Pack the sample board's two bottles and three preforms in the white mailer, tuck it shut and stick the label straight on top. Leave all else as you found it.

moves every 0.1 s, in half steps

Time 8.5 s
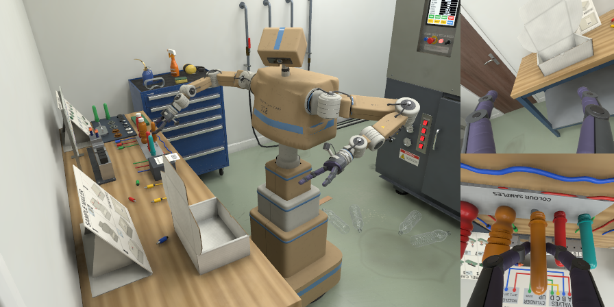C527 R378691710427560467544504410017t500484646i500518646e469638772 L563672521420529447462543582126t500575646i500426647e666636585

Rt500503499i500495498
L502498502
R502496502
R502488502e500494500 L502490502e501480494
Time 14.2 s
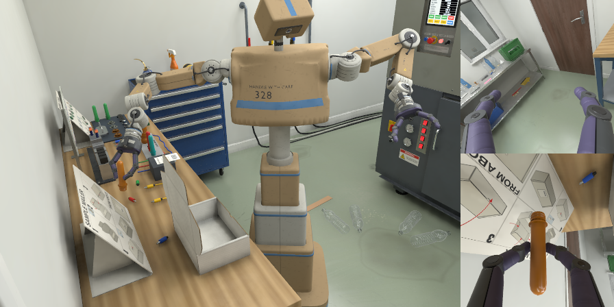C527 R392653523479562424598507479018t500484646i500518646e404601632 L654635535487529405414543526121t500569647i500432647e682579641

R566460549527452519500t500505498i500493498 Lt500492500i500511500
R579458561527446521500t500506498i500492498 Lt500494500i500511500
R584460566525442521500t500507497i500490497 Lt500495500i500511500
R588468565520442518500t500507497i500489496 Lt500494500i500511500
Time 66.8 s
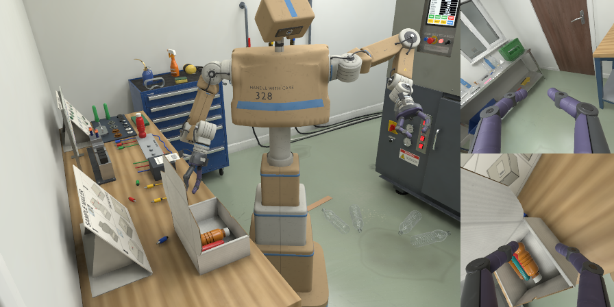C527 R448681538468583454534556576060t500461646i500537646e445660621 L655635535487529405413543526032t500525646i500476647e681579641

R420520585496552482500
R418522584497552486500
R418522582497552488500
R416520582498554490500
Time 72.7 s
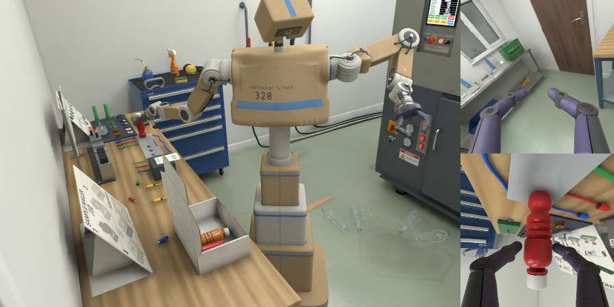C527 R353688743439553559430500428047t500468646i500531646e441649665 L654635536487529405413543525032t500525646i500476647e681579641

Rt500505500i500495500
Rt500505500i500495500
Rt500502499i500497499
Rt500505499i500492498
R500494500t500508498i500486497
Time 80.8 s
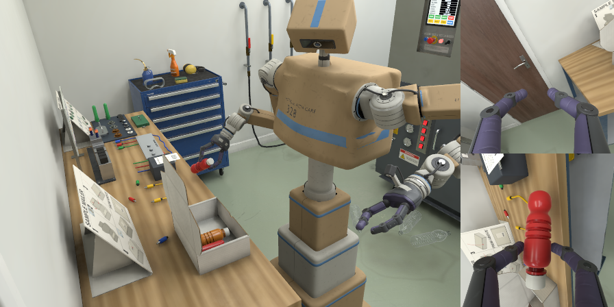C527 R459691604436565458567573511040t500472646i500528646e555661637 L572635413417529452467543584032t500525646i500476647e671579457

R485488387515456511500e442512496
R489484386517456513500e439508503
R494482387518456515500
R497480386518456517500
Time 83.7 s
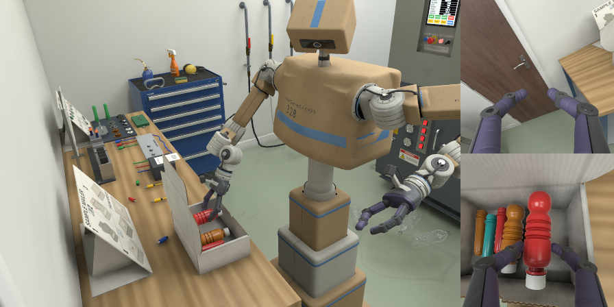C527 R466698516457584467456512589040t500472646i500528646e491648597 L571635413417529452467543584032t500525646i500476647e671579457

R496552501e465470510
R500538502e482486504
R503524503t500507498i500490497
R501512504t500502499i500496499
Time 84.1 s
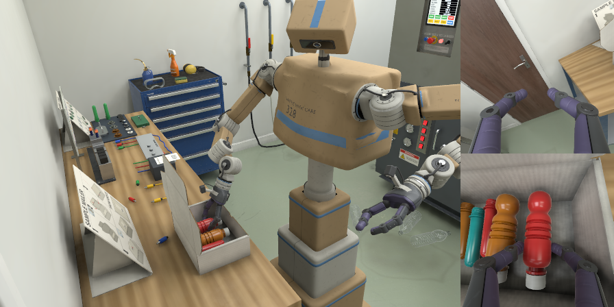C527 R465707516457584467456513589040t500472646i500528646e486645598 L571635412417529452467543584032t500525646i500476647e671579457

Rt500499500i500501500
Rt500497500i500503500
R502498502t500495500i500505500
Rt500494500i500506500
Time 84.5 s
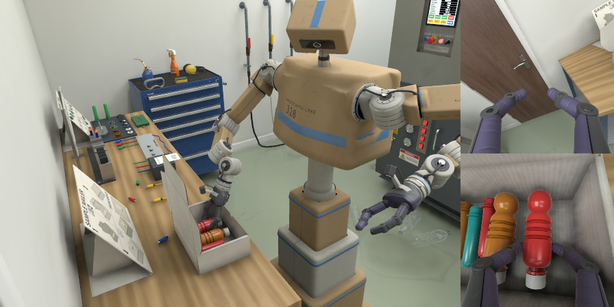C527 R465707516458584467456513589047t500468646i500531647e486644598 L571635413417529452467543584032t500525646i500476647e671579457

Ri500504500
Rt500498500
hold
hold
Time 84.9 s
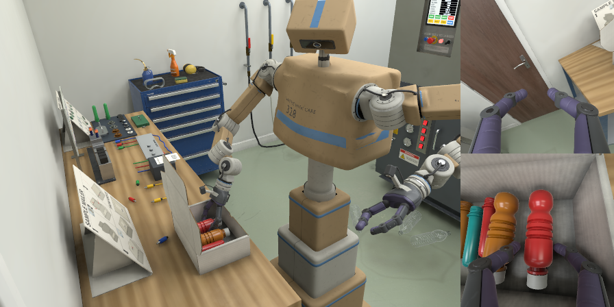C527 R465707516458584467456513589054t500464646i500535646e486644598 L571635413417529452467543584032t500525646i500476647e671579457

hold
hold
R503496505
hold
R503498505
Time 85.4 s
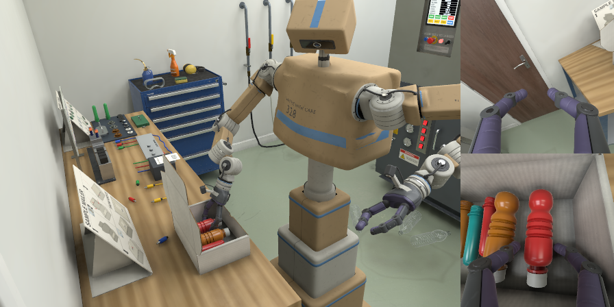C527 R466707516458584467456513589054t500464646i500535646e486645599 L571635413417529452467543584032t500525646i500476647e671579457

hold
hold
R505482505t500502500i500498500
R510464506t500508500i500492500
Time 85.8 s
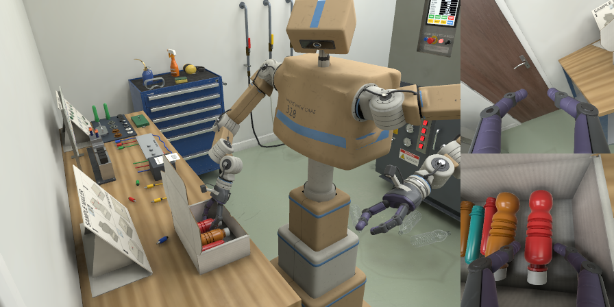C527 R466705517458584467456513589052t500465646i500534647e486645599 L571635413417529452467543584032t500525646i500476647e671579457

R514442509498502500500t500504499i500494499
R516430509496504499500t500504500i500496500
R511430502488514492500t500505500i500495500
R503442495481526486500t500504501e549532473
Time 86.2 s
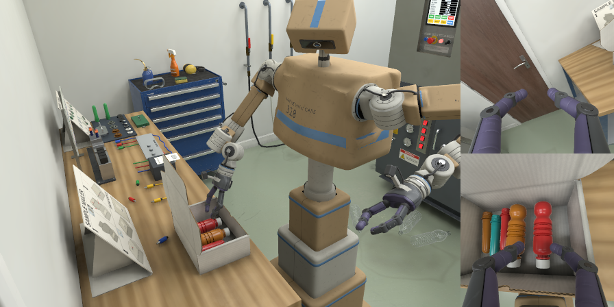C527 R469692517459583464462521590039t500472646i500527646e491649596 L571635413417529452467543584032t500525646i500476647e671579457

R494462489471538480500t500504500i500496500e534524495
R488478484462544476500t500503499i500496499e510512518
R486482481457548473500t500501500i500500501e498508527
R485482479457548471500t500504499i500496499e502510526
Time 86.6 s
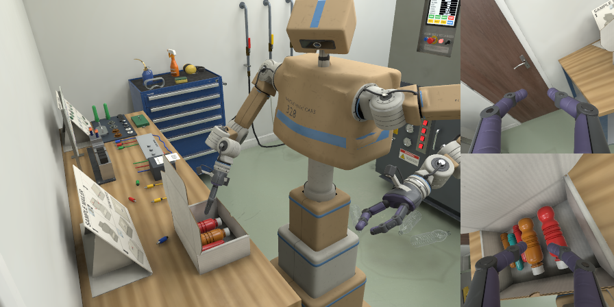C527 R466688513461580455498548588033t500475646i500524646e495652598 L571635413417529452467543584032t500525646i500476647e671579457

R486480481456546469500t500506499i500491498
R486478483455546465500t500500501i500500501
R486474485457544462500t500497501i500503501
R489472486461542462500
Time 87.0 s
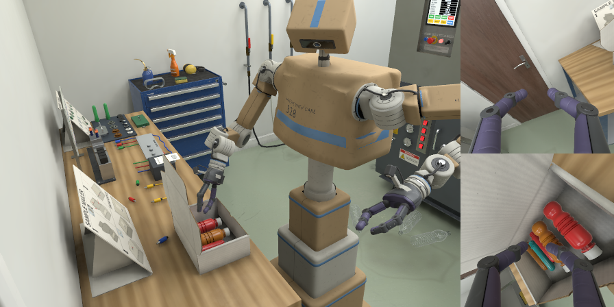C527 R463684508465575444538566565030t500476646i500523647e499655601 L571635413417529452467543584032t500525646i500476647e671579457

R489472488460542460500
R488470490462542457500e540518477
R488466492463540455500e543514464
R490466492465540452500 L499500504500502500500
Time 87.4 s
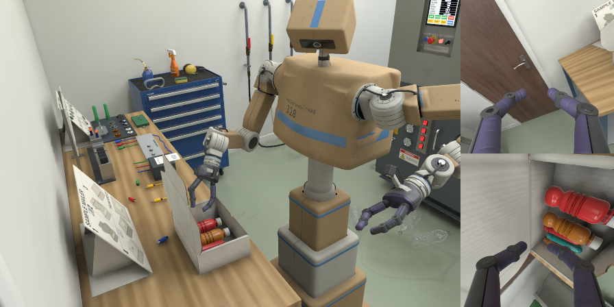C527 R461677505470569434573561530032t500475646i500524647e506658596 L571635413417529452467543584032t500525646i500476647e671579457

R490462492467540450500 L487512505500512500500
R490460494470538449500 L469528509502526498500
R492458493472536449500 L449546517503542495500
R495458495474536446500e491476459 L433558529503550495500
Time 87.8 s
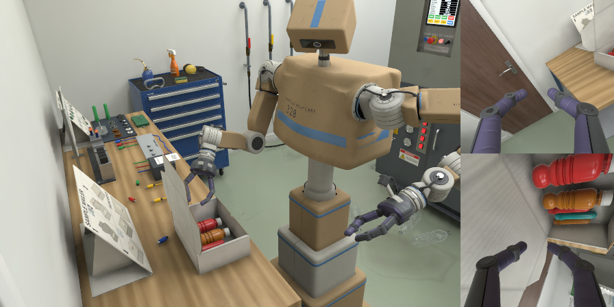C527 R459669503476564427595532497032t500475646i500524647e512657584 L563643415409531472487542590032t500525646i500476647e667582450

R495454497474536446500e467474479 L425558543502550491500
R494452499475536444500e454474494 L425554558501548487500
R492450502477538442500e437474514 L426550572501544485500
R494448501479536441500e426472535 L429544577501538485500
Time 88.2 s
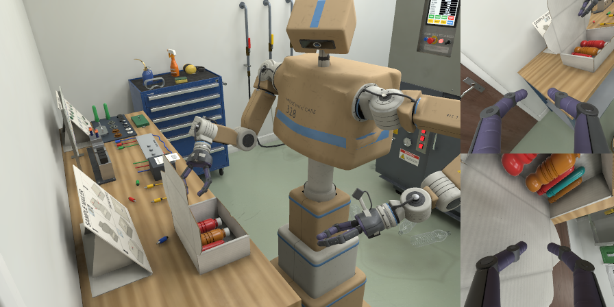C527 R458660502480560423594490469032t500475646i500524647e504652583 L547655428408539503520541589032t500525646i500476647e656590436

R496450501479534441500e429470540 L432540581499534484500
R496448501479534441500e442470533 L432538582497534486500
R496446499479536441500e452470525 L433538584495534487500
R496446499479534441500e461472517 L434538584495532487500
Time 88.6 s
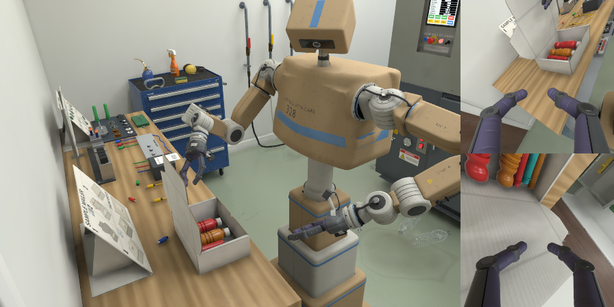C527 R457650501484556419572450452032t500475646i500524647e491646590 L533664445415548523544540580032t500525646i500476647e642598427

R494446501478534439500e463472516 L435536586493530487500
R493446504478534437500e464470520 L433536588494530489500
R491448504480532439500e462468525 L433534588492528490500
R490450502480532439500e464466524 L437534587492526490500
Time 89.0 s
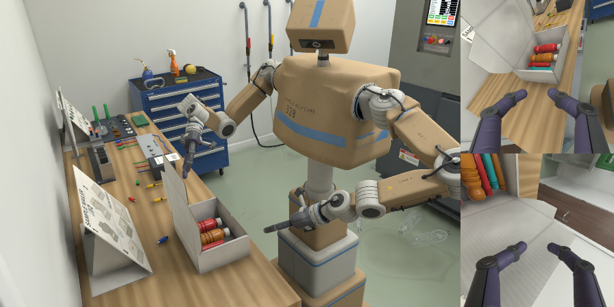C527 R455640501487551415536422448032t500475646i500524647e484640594 L521671461424555536561539569032t500525646i500476647e622607421

R486452501482532438500e464464522 L438534589492524492500
R482452500484532438500e465460520 L438536591490524492500
R475458499486534437500e467456517 L439536593488522492500
R473462500489534439500e469452515 L438532591489518494500
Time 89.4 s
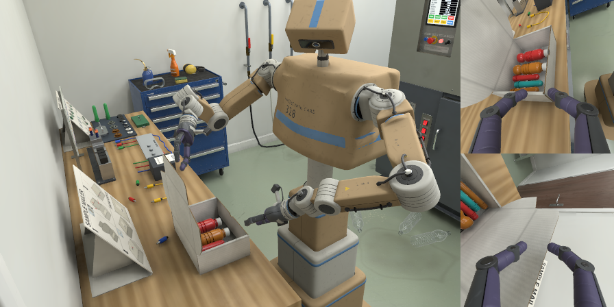C527 R451631500488547413481412456032t500475646i500524647e477632598 L506681481436562545575539553032t500525646i500476647e599615423

R471466500493534440500e468446513 L441532593489518494500
R471472500496534444500e469442509 L446530588489516494500
R475478499498528453500e478452503 L458524571491512496500
R482482500499520466500e489468494 L468516552492508500500
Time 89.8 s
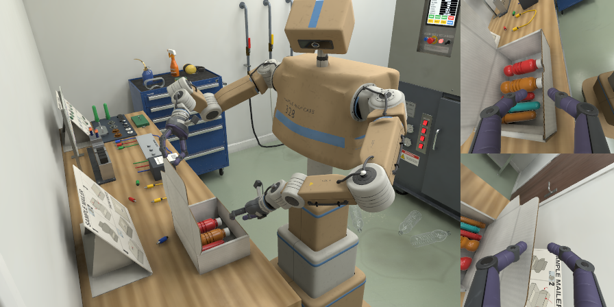C527 R444626500487549414442426466032t500475646i500524647e471621601 L495687498443567547581540542032t500525646i500476647e578619431

R492488500498512482500e496486493 L486506530
R502494500499504494500 L498500511
L502498502
hold
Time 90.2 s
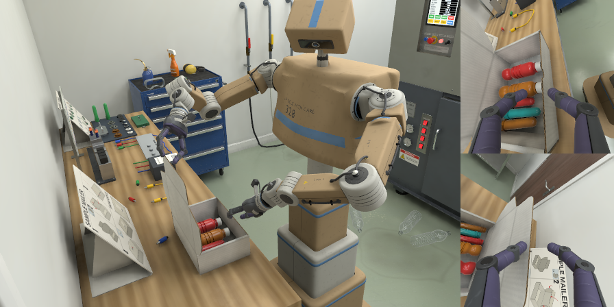C527 R444625499486550414437429469032t500475646i500524647e470620600 L494688500443568546582541541032t500525646i500476647e574620433

hold
hold
L502496502
L504494501
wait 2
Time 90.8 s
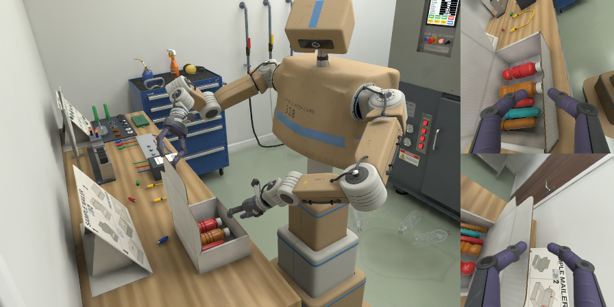C527 R444625499486550414437429469032t500475646i500524647e470620600 L494687500443568546582541541032t500525646i500476647e574620433

hold
R503510503 L502510502
R503522503502500500500 L502522500500500498500
R502536502 L502534500500502498500
R502538502500502498500 L502536500
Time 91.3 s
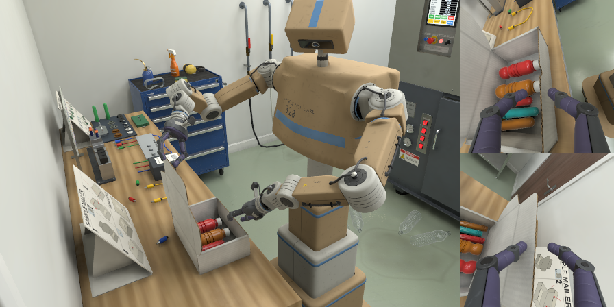C527 R444630499487550415437429468032t500475646i500524647e471622601 L494692500444568547582540540032t500525646i500476647e574622434

R502538502500502498500 L504534499
R503530503t500505500i500495500 L504528501t500494500i500505500
R502516502 L504514501
Rt500505500i500495500 L502504502t500494500i500505500
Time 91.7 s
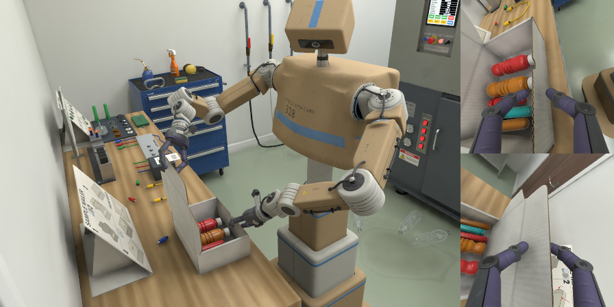C527 R444636500486550415436430469026t500479646i500521647e473627602 L494698500444568547582540540025t500521646i500479647e574626436

Rt500505500i500495500 Lt500494500i500505500
Rt500505500i500495500 Lt500494500i500505500
Rt500505500i500495500 Lt500494500i500505500
Rt500505500i500495500 Lt500494500i500505500
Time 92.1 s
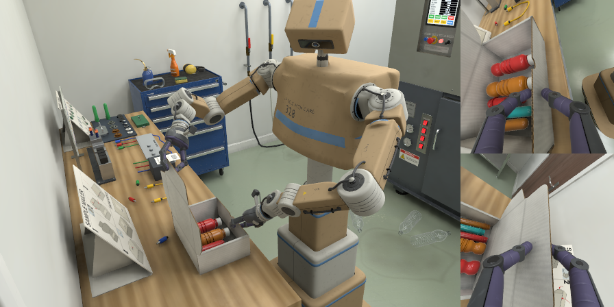C527 R443636499486550415436430469015t500485646i500516647e473627602 L494698500444568547582540540012t500513646i500485647e574626436

Rt500505500i500495500 Lt500494500i500505500
Rt500505500i500495500 Lt500494500i500505500
Ri500495500 Lt500499500i500505500
Rt500504498i500493497 Lt500501499i500505500
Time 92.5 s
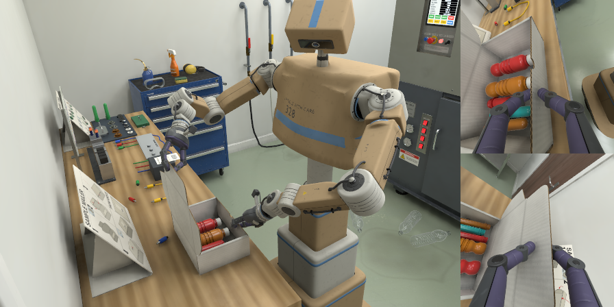C527 R444636499486550415436430469007t500489647i500512648e473627602 L494698500444568547582540540003t500509647i500490647e574626436

Rt500509495i500486493 Lt500495498i500504498
Rt500513493i500481489 Lt500489496i500510495
Ri500482491 Lt500485494i500517491
R505496503498500502500 Li500520490
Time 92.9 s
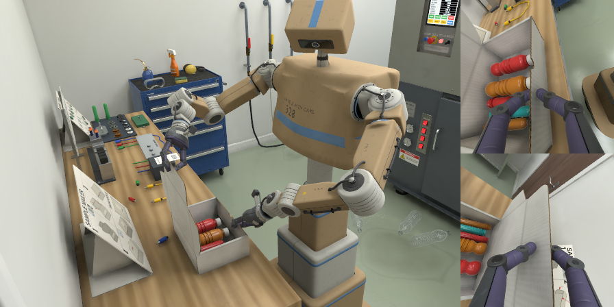C527 R444637499486551415436430469003t500490645i500509646e473627602 L494698500444568547582540540000t500506646i500490647e574626436

R510498506493500516500t500512495 Lt500488494
R517500511486500530500
R523500513481500537500
R526502515481500537500
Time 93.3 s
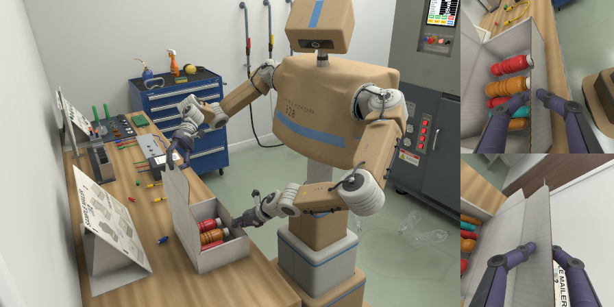C527 R447637501478539411451416476004t500490645i500510646e477635608 L494698500444568547582540540000t500506646i500491647e574626436

R528504514481500537500
R529506512482500539500
R529510512482500539500
R528512514480500539500
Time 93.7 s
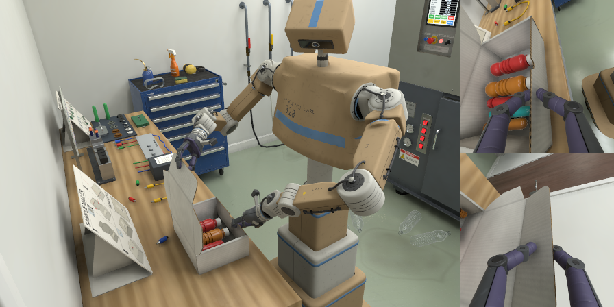C527 R452639504471521407474404487004t500491645i500511647e486646617 L494698500444568547582540540000t500506646i500491647e574626436

R528514514480500539500
R525516513483500534500
R523520511486500530500
R518524508487502525500
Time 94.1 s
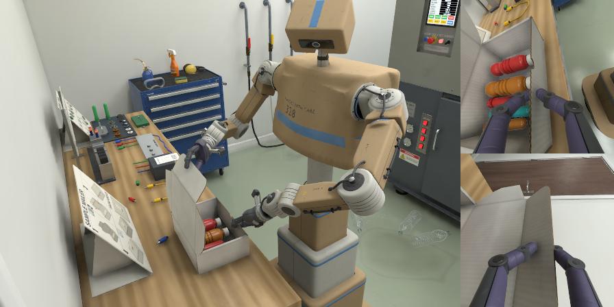C527 R457641506468504405496400498004t500492645i500512647e497655623 L494698500444568547582540540000t500506646i500491647e574626436

R514528507490502521500
R512532508495502513500t500508496i500479490
R510536506i500478489
R505540505500500502500t500504498i500476488
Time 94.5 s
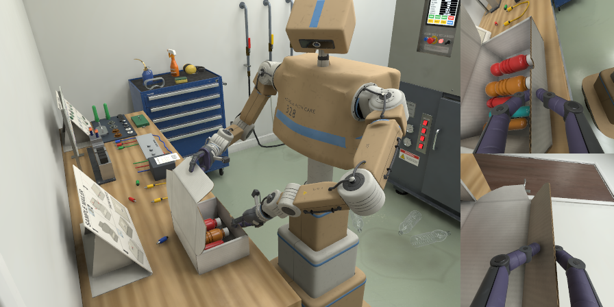C527 R459646507467497406504400502000t500496643i500512647e504658625 L494698500444568547582540540000t500506646i500491647e574626436

R500538502
R498534500t500502499i500483492
R498514500503500495500t500502499i500495498
R498490502504500491500t500500499i500503501
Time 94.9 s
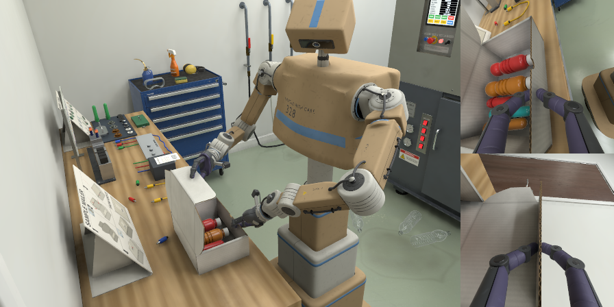C527 R459651507467498406503400501000t500495644i500511646e505659624 L494698500444568547582540540000t500506646i500491647e574626436

R498468500510500481500t500498500i500505501
R495462497514498472500t500495500i500505500
R493460495517498466500t500482502i500514499
R490462494517500464500t500482502i500514499 Lt500491496i500515493
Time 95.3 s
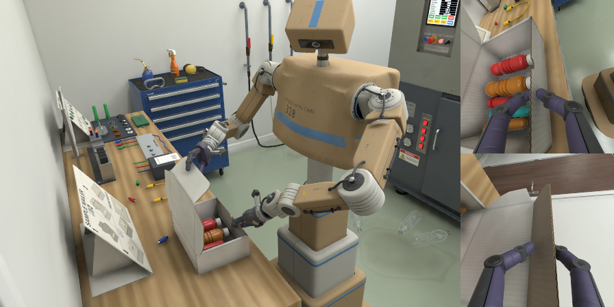C527 R457645506468511406486401493015t500488644i500519647e498655623 L494698500444568547582540540000t500506646i500491647e574626436

R495466497517500466500 Lt500497499i500505498
R505468503515500468500t500494501i500503500 Lt500501500i500499500
R519466510513500475500i500498500 Lt500503500i500497500
R532462515510500479500t500498500 L502494502t500505500i500495500
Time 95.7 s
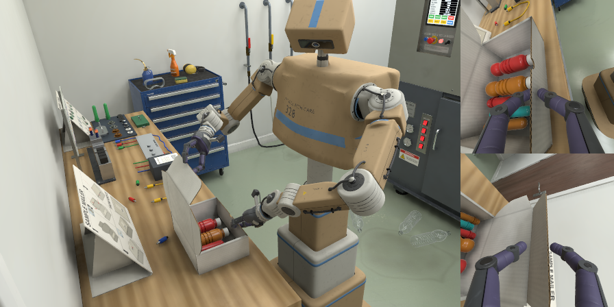C527 R458639507472527408465408483038t500475646i500529647e487647620 L494698500444568547582540540002t500508646i500489647e574626436

R539460518509498484500t500499500i500497500 L502482502t500518499i500484499
R540460522506498489500t500501500i500496500 L502468500t500516500i500487500
R521470532503500487500t500504499i500495499 L500450490504498499500t500511500i500492500e499468484
R500484547500504482500t500500501i500499500 L497436476508494498500t500503500
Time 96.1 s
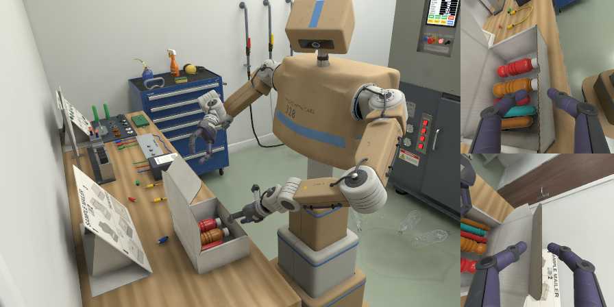C527 R464632513475534409455413480031t500476645i500524646e481640620 L494690498443568547582540542032t500525646i500476647e574623434

R480490568498506474500t500505499i500493498 L492434453511486495500
R469496581499508467500t500499500i500500501 L487442433517480492500
R456504588500514461500 L483450412521472491500
R447514583501520457500i500503501 L480462398523468493500
